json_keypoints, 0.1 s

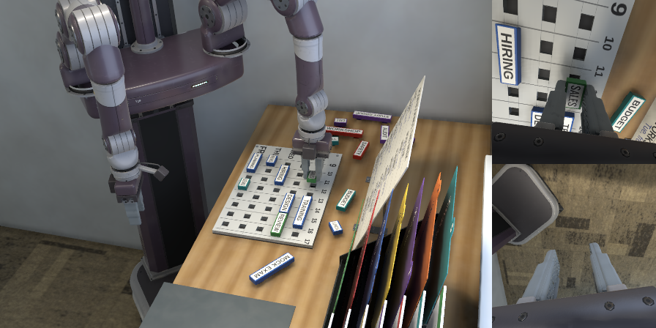R 317 -188 78, 0 0 -100, 90 -43 0, 42. L 353 288 43, 0 0 -100, 66 75 0, 24. Base. Camera 1584 -374 1106, -75 29 -59, 41 91 -8
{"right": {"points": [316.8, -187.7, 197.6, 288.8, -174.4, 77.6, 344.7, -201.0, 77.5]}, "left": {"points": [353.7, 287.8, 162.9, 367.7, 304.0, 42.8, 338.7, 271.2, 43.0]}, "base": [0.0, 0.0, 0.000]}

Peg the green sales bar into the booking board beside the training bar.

{"right": {"points": [316.8, -188.0, 197.5, 288.9, -174.4, 77.5, 344.8, -201.0, 77.4]}, "left": {"points": [350.1, 289.0, 154.9, 356.0, 296.5, 34.9, 342.6, 281.3, 35.0]}}
